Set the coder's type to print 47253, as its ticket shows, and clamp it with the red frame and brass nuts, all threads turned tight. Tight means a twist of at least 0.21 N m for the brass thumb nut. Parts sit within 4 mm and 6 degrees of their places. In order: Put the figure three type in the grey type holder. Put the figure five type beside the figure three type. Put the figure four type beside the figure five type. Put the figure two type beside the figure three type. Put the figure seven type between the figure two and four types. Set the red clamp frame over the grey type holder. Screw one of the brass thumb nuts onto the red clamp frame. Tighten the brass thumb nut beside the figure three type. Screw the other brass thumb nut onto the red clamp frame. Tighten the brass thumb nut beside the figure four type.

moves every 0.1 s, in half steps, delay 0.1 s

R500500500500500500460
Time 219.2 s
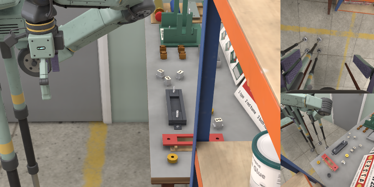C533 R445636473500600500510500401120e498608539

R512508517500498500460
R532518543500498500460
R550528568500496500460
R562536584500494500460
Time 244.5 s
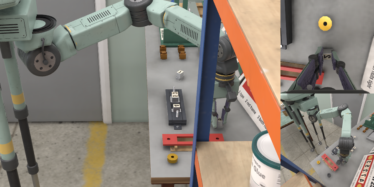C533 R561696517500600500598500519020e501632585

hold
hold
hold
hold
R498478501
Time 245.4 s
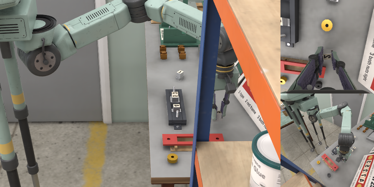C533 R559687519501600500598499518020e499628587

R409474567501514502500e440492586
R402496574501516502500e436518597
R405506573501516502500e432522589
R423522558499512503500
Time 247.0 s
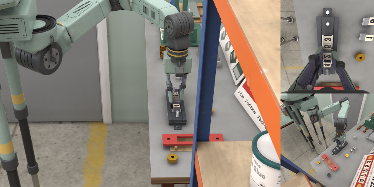C533 R529690541500600500600500501020e477631615

R501514508
R501510506
hold
R501502502
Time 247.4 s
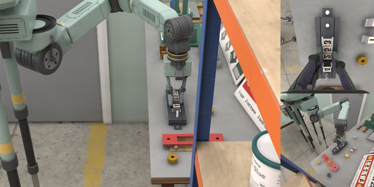C533 R530692542500600500600500501020e477633616

hold
hold
R501502502502500499510
hold
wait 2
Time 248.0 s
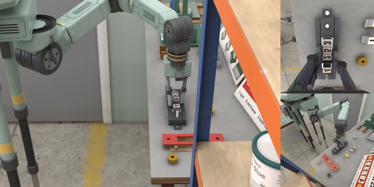C533 R530693543501600501600499501029e477633616

hold
hold
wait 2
R500478500
R501458506500498500508
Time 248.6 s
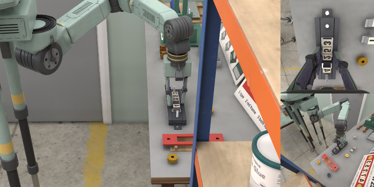C533 R530693543501600501600499501030e477633616

R504454540500482500500
R511460574498464501500
R514478596498454501500
R518492608500448500500
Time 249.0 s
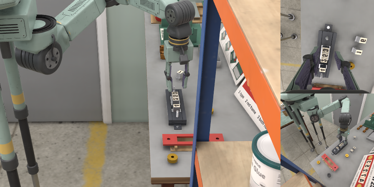C533 R531683553501600500598500519038e471629619

R519498612500444500500
R518500610500446500500
R518506608502448499500
R514514601502452499500
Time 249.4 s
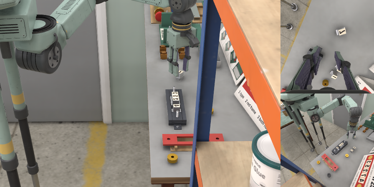C533 R535683577500600499583500556038e460628626

R512530576500464500500
R507540545500478500500
R504528520
R502510504502498499500
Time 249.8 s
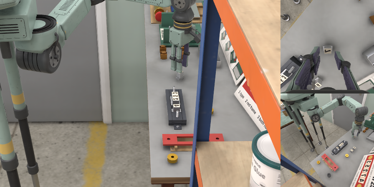C533 R538689592500600499567500574038e455631629

R499500498
hold
R500502500
R500518500500498500500
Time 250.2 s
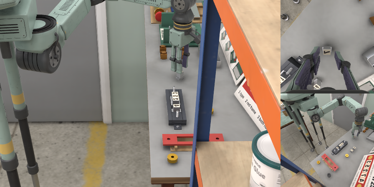C533 R538690592501600500567500574038e455631629

R497534499501498502500
R497530499
R500514500
hold
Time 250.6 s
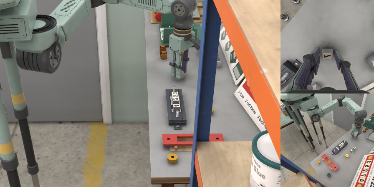C533 R537695592500600500566500575038e455633630

R500502500
R500502500500500500475
hold
hold
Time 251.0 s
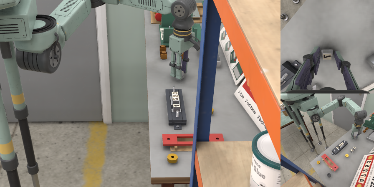C533 R537696592500600500566500575036e455634630

hold
hold
hold
hold
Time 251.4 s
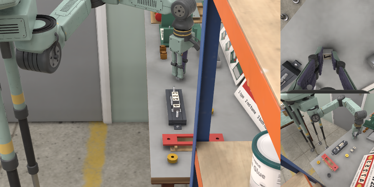C533 R537696592500600500566500575020e455634630

hold
R500498500500500500490
hold
R500500500
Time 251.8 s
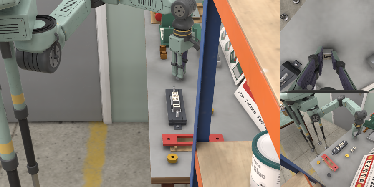C533 R537695592500600500566500575020e455634630

hold
hold
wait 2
R500478500
R498454496500494500500
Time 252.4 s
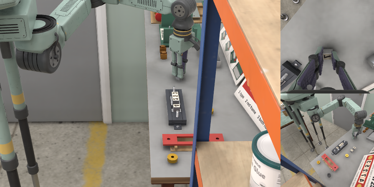C533 R537695592500600500566500575020e455634630

R497434477500472500500
R494426457500448500500
R493444435500426500500e515464480
R491472425500410500500e523486483
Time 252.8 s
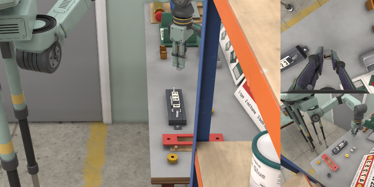C533 R536681585500600501543499590020e455625627

R490490419500402500500e532498484
R488496420498402501500e532498484
R489500422498402501500e534500483
R491502421500400500500e537500479
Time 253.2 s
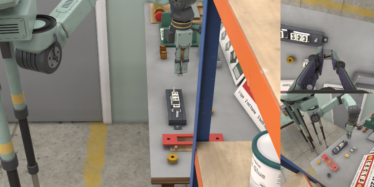C533 R534679570500600501481499598020e461623623

R491500421500402500500e540508478
R490500419499402498500e539498474
R490504419499402498500e542504472
R490508423498406501500e539498470
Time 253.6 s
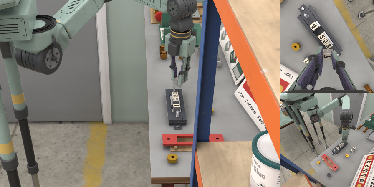C533 R532679550500600501414500552020e470623618

R491522436498420501500e531492471
R492530453500440500500
R496522476500468500500
hold
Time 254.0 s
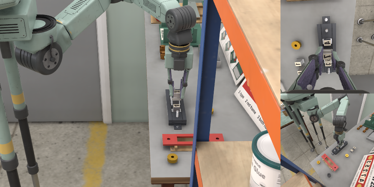C533 R530684538500600501400500502020e477622611

R500500500497498499500
hold
R501500502500500500500
hold
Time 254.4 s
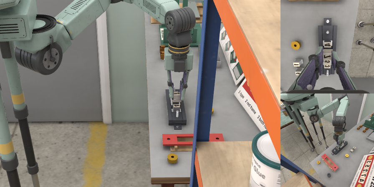C533 R530684537500600500400500499020e477622611

R500504500
R500508500
R502518499
R502526499
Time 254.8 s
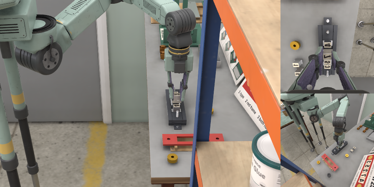C533 R530685538500600500400500499020e477622611

R500526500
R498522501
R498518501
R498514501
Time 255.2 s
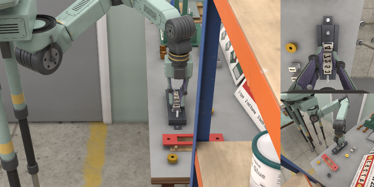C533 R530691538500600500400500500020e478624612

R500510500
R500506500
hold
hold
R500500500500500500510
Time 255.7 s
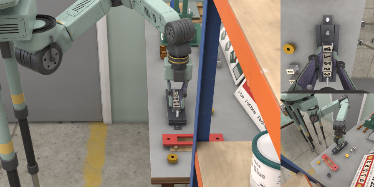C533 R530693538500600500400500499020e478625612

hold
hold
hold
hold
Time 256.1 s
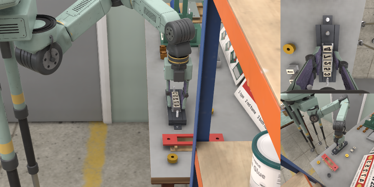C533 R530693538500600500400500499030e478625612

hold
R500480500
R502458495500506500533
R510454467500536500500
R515462434500572500500
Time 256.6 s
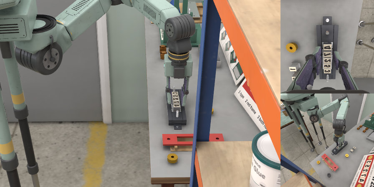C533 R530688537500600500400500501031e478623611

R519478415501592502500e564520441
R520492412500596500500e567530435
R522500411500598500500
R522502411499600498500
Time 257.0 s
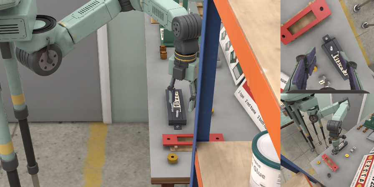C533 R534683521499600500420499559063e490627600

R519510410499598498500
R520520417500592500500
R514538439500568500500
R509550461499544498500
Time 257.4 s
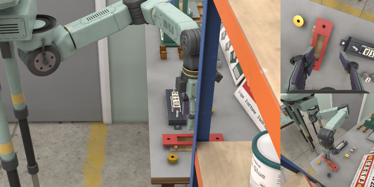C533 R537684504499600500472499596063e501632584

R503536483499522498500
hold
hold
hold
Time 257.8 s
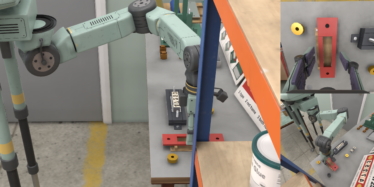C533 R539692496499600501501499600063e504636579

hold
hold
R503510501497498499500
R504520500
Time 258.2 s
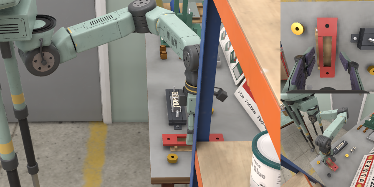C533 R539692496500600500500500600063e504636579

R504520500500498500500
R502512499
R500506500
hold
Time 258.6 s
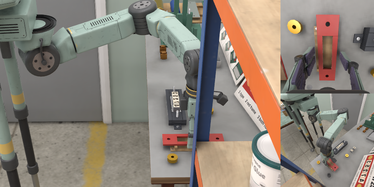C533 R540695497500600500499500600063e504638580

R500502500500500500477
hold
R500500500
hold
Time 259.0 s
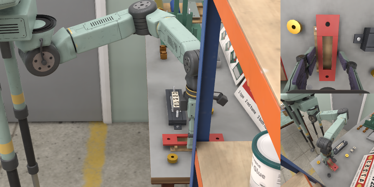C533 R540696497500600500499500600054e504638580

hold
hold
hold
hold
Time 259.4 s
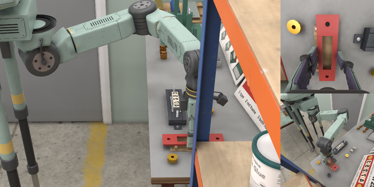C533 R540696497500600500499500600047e504638580

R500500500500500500490
hold
hold
hold
hold
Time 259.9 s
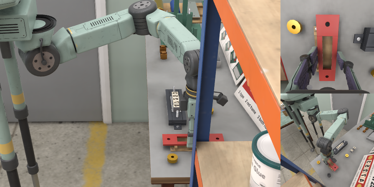C533 R540696497500600500499500600047e504638580

R500478500
R498456505500496500500
R492442532500470500500
R487442560500440500500
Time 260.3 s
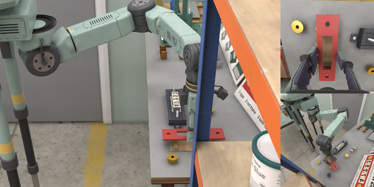C533 R539690498500600500495500600047e504636580

R482460582500420500500e458472569
R479482590501410502500
R478496597501404502500
R477498596501404502500
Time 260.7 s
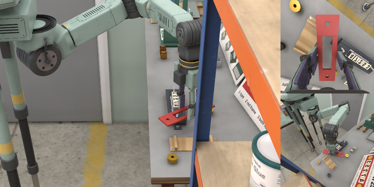C533 R536683516501600500437500578047e495629594

R479500595500404500500
R481504594500406500500
R483514580500422500500
R487522558501442502500e461500535
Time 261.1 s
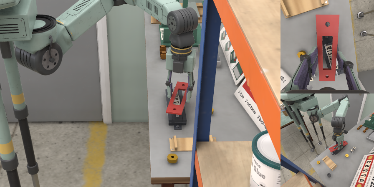C533 R531683536501600500402501519047e480623609

R492518532501468502500
hold
R500500500500498500500
hold
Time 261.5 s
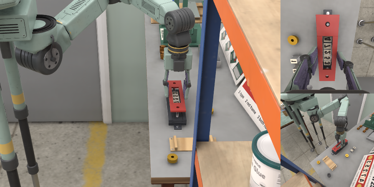C533 R530686542500600500400500499047e475624614

hold
R500504500
R500510500
R499514498
R499518498
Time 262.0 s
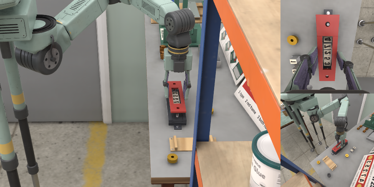C533 R530687542500600500400500498047e475624614

R500518500
R501518502
R500516500
R500512500
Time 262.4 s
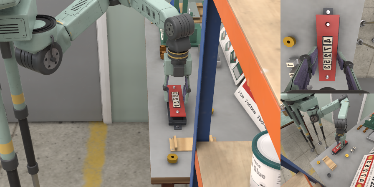C533 R530691542500600500400500498047e476626615

R500510500
hold
R500502500
hold
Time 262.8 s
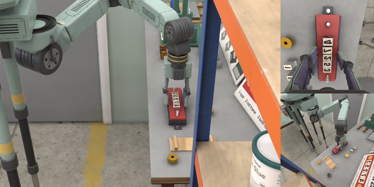C533 R530694542500600500400500498047e476627615

hold
R500502500500500500511
hold
hold
R500500500
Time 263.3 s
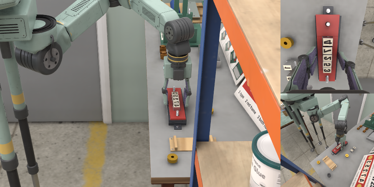C533 R530694542500600500400500498057e476627615

hold
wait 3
R500478500
R504458500500502500487
R528450494500510500500
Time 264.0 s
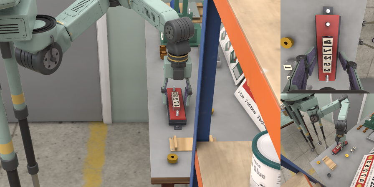C533 R530692542500600500400500499058e476626615

R557454486500520500500
R580472478500528500500
R586494477500530500500
R582514479500530500500
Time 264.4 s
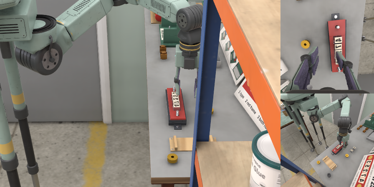C533 R541683539500600500401500512045e482624608

R572530481502526499500
R547544488501516497500
R522548495
R506534499499502498500
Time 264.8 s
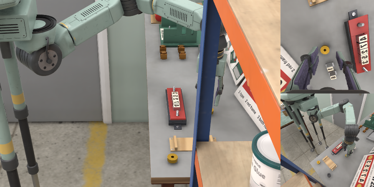C533 R555688535499600500405499530045e492630599

hold
hold
hold
R503510501
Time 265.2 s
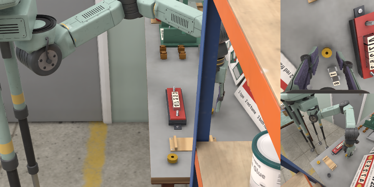C533 R556693535500600500405500531045e492632599

R503520503500498500500
R501520502
R500512500
R500506500
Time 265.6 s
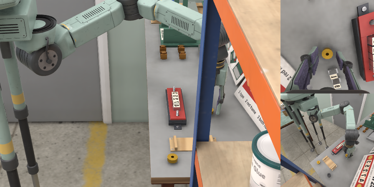C533 R557696535500600500405500530045e493633600

hold
hold
R498500501502500499475
Re501506502
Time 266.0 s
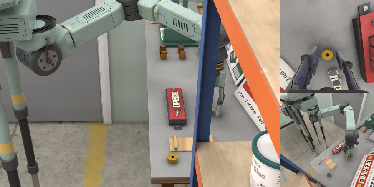C533 R557696535500600500405500530045e493633600

R500500500
hold
hold
hold
